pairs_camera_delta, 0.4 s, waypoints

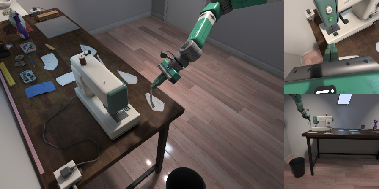R 54 -40 855, -70 66 26, -38 -66 64, 0. Base. Camera 1686, 0 -70 -72

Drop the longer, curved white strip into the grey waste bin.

position x=+12 y=+13 z=-5 rotation rx=-1.5 ry=-1.2 rz=-2.3 | base forward=+0 left=+0 turn_left=+0.0
